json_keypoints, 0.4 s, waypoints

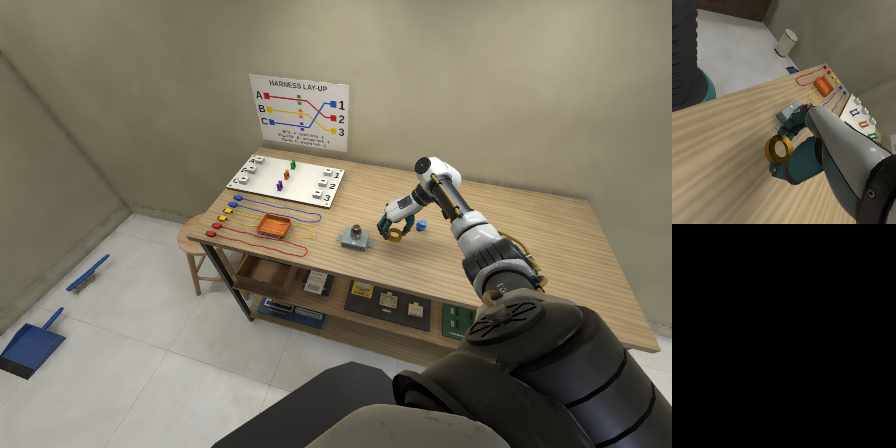R 419 -481 61, 0 1 -100, 40 92 1, 41, tips 15 18 125, 24 74 126, 6 73 126, -10 43 56, -22 41 51. Base. Head -31 48. Camera 58 -48 714, 57 -34 -75, -52 -85 0
{"arm": {"points": [418.9, -481.8, 181.3, 406.9, -508.8, 61.1, 431.1, -453.2, 61.5], "thumb": [15.0, 18.0, 124.6], "index": [24.0, 74.0, 125.6], "middle": [6.5, 73.3, 125.8], "ring": [-10.0, 43.2, 56.2], "little": [-21.7, 41.3, 51.0]}, "base": [0.0, 0.0, 0.000], "head": [-0.546, 0.845]}

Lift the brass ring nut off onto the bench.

{"arm": {"points": [416.9, -485.7, 137.6, 407.6, -506.0, 17.5, 426.0, -464.5, 17.6], "thumb": [16.0, 33.0, 122.6], "index": [23.1, 66.0, 124.6], "middle": [6.3, 65.3, 123.8], "ring": [-10.2, 42.7, 55.7], "little": [-20.6, 39.7, 52.8]}, "base": [-0.1, 0.0, -0.001], "head": [-0.544, 0.846]}
